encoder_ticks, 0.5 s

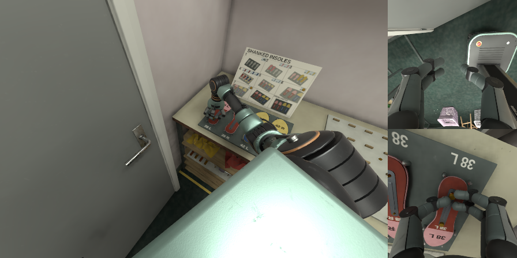R joints 23 34 75 32 -101 -47, 511 -480 875, 0 0 -100, 78 62 0, 3, tips 0 -12 130, 12 11 131, -12 7 130. L joints -38 9 128 0 -92 89, 207 290 774, -3 13 -99, -11 -99 -12, 30, tips 0 24 145, 12 -23 147, -12 -23 147. Torso joints 758. Base. Head -36 52. Camera 112 -45 1512, 50 -36 -79, -59 -81 0
2311,2439,2906,2412,900,1514,3,0,-12,130,12,11,131,-12,7,130,1614,2150,3503,2048,1006,3064,30,0,24,145,12,-23,147,-12,-23,147,758,0,0,2048,1638,2640

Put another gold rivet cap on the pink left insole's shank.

2307,2436,2905,2409,906,1515,0,0,-10,129,12,8,129,-12,7,130,1614,2150,3503,2048,1006,3064,30,0,24,145,12,-23,146,-12,-23,146,758,0,0,2048,1638,2640
